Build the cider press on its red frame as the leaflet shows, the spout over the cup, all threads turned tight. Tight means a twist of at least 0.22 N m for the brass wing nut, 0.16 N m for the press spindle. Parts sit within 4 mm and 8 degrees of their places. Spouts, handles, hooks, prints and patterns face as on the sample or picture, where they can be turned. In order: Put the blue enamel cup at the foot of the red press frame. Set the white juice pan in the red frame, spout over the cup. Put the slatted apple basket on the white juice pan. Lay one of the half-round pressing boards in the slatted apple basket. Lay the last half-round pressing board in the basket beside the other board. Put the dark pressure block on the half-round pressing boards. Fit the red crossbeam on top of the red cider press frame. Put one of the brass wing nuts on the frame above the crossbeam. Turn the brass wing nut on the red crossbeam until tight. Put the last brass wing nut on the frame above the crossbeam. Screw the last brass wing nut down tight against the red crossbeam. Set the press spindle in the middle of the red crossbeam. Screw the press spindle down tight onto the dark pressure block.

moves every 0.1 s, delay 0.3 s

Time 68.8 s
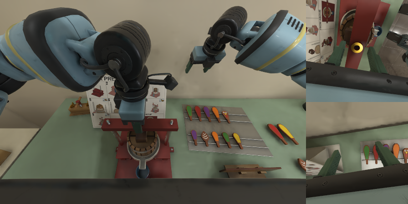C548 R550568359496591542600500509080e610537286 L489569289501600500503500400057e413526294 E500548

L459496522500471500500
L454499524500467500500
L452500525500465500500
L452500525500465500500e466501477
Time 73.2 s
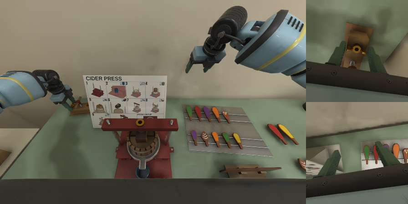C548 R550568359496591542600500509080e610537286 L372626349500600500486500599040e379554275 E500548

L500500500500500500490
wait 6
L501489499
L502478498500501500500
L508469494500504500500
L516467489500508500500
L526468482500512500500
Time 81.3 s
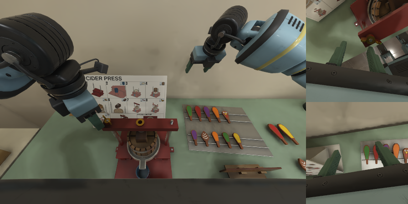C548 R550568358496591542600500509080e610537286 L455570291500600500571500430047e381533277 E500548

L526501510500501500500
L524501496
L518500483501501500500e512493507
L505500476
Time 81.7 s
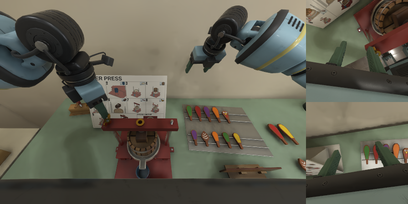C548 R550568358496591542600500509080e610537286 L460570299500600499570500429046e389533283 E500548

L492500475500501500500
L481500479
L476500487
L475500502500501500500
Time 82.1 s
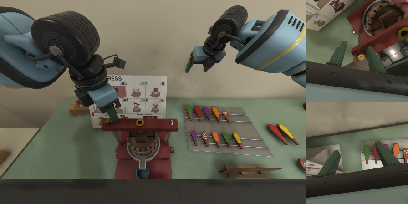C548 R550568358496591542600500509080e609537286 L465570292500600500569500428046e390531283 E500548

L480500515
L493500523499501500500
L506501526
L517501523500501500500
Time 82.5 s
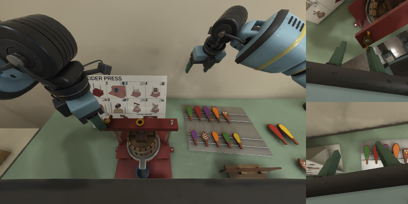C548 R550567358496591542600500509080e610537286 L456570290500600500568500427047e382533277 E500548

L523500516501501500500
L526500502e520493514
L523500487501501500500
L511500478
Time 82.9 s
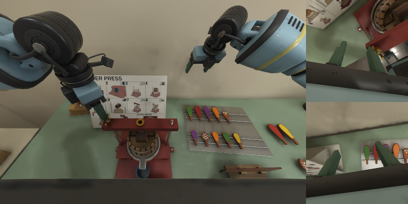C548 R550568358496591542600500509080e610537286 L459570299500600499567499426047e388534282 E500548

L498500475500501500500
L486500477
L478500482
L475500495499501500500
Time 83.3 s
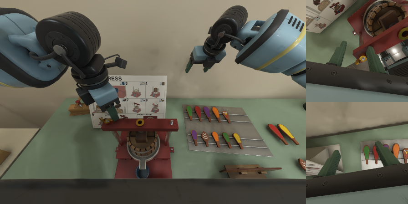C548 R550568358496591542600500509080e610537286 L466570294500600500566500425046e391531284 E500548

L477501509
L487501521500501500500
L498500526500501500500
L511500525
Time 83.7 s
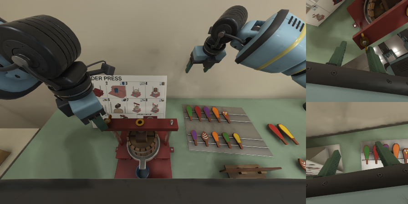C548 R550567358496591542600500509080e610537286 L457570289500600500565500424047e382533278 E500548

L520500519500501500500
L525500507
L525501494501501500500e519492512
L517501482e511493506
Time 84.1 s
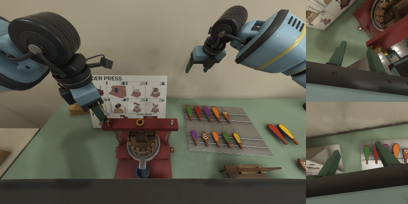C548 R550568358496591542600500509080e610537286 L458570299500600499564499423047e387534282 E500548

L506500475500501500500
L493500475
L483500479
L479500487500501500500
